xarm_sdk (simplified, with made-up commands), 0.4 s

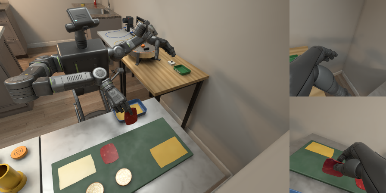R 560 88 127, 36 36 -86, 93 -4 37, 0, tips 16 51 123, 16 65 126, 7 46 64, -10 42 56, -22 42 51. L 374 413 280, 74 -7 -67, -19 -98 -11, 96, tips 15 12 123, 21 -106 124, 4 -106 125, -13 -107 122, -28 -104 102. Base. Camera 1002 -112 643, -64 41 -65, 49 87 6
right.set_servo_cartesian([559.6, 88.1, 126.7, 157.0, -20.4, 95.8])
right.set_gripper_position(0)
right.move_thumb(15.8, 51.3, 123.3)
right.move_index(15.7, 65.0, 125.9)
right.move_middle(6.7, 45.5, 64.1)
right.move_ring(-10.3, 42.2, 56.1)
right.move_little(-21.8, 41.6, 50.9)
left.set_servo_cartesian([373.7, 412.8, 279.9, -170.4, -47.2, -18.0])
left.set_gripper_position(850)
left.move_thumb(15.0, 12.0, 123.1)
left.move_index(21.1, -105.6, 124.2)
left.move_middle(4.0, -106.2, 125.3)
left.move_ring(-12.6, -106.9, 121.5)
left.move_little(-28.2, -104.4, 102.2)
base.move(0.0, 0.0, 0.0)

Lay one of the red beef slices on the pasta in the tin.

right.set_servo_cartesian([500.8, 154.5, 125.8, 154.8, -19.9, 94.5])
right.set_gripper_position(3)
right.move_thumb(16.9, 66.9, 115.9)
right.move_index(18.6, 43.2, 118.1)
right.move_middle(6.8, 44.8, 63.2)
right.move_ring(-10.6, 42.2, 56.0)
right.move_little(-21.1, 40.8, 51.6)
left.set_servo_cartesian([373.6, 413.2, 279.7, -170.4, -47.3, -18.1])
